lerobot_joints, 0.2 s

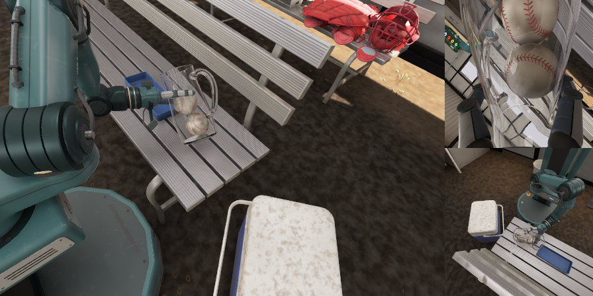R joints 7 -69 59 125 -100 80 47, 523 119 524, 93 -32 -18, 9 68 -73, 96, tips 0 -52 123, 10 60 123, -10 58 124. Torso joints 285. Camera 247 -320 982, 43 40 -81, 76 -64 8
{"j1.pos": 6.8, "j2.pos": -68.5, "j3.pos": 59.0, "j4.pos": 125.3, "j5.pos": -100.1, "j6.pos": 80.5, "j7.pos": 46.9, "grip.pos": 91, "thumb_x.pos": 0.0, "thumb_y.pos": -51.8, "thumb_z.pos": 123.4, "index_x.pos": 9.7, "index_y.pos": 60.3, "index_z.pos": 123.3, "middle_x.pos": -9.7, "middle_y.pos": 57.9, "middle_z.pos": 123.7, "t1.pos": 285.0}

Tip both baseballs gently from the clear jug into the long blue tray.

{"j1.pos": 4.2, "j2.pos": -66.8, "j3.pos": 62.1, "j4.pos": 124.1, "j5.pos": -100.3, "j6.pos": 82.7, "j7.pos": 39.5, "grip.pos": 77, "thumb_x.pos": 0.0, "thumb_y.pos": -20.2, "thumb_z.pos": 123.2, "index_x.pos": 9.7, "index_y.pos": 31.0, "index_z.pos": 128.4, "middle_x.pos": -9.7, "middle_y.pos": 31.7, "middle_z.pos": 127.3, "t1.pos": 285.4}
